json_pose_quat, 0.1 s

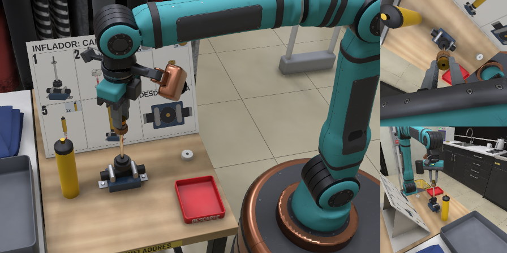R 668 136 998, 0 1 -100, -40 -92 -1, 22. Camera 588 946 1742, -7 -73 -69, -100 3 6
{"arm": {"position": [0.668, 0.136, 0.998], "rotation": [0.003, -0.979, 0.205, 0.001], "gripper": 0.022}}

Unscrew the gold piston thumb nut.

{"arm": {"position": [0.668, 0.136, 0.999], "rotation": [0.002, -0.996, 0.084, 0.002], "gripper": 0.000}}
